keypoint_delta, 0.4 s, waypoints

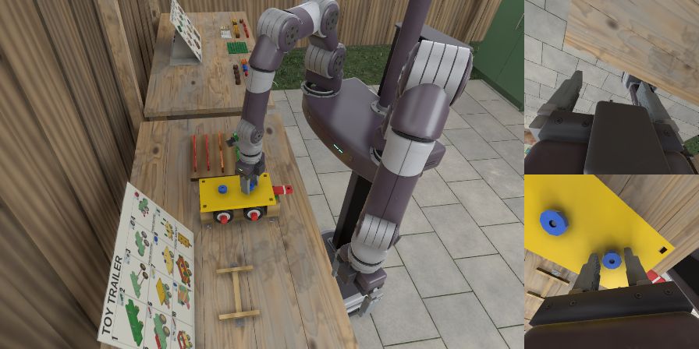R -17 803 790, 0 100 1, 56 -1 83, 42. L 220 712 378, 0 100 0, -41 0 91, 94. Base. Camera 1693, 2 69 72, 100 -3 0

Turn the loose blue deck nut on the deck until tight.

R500500500552500492446500507 L500500500498500504502500496 B500499500
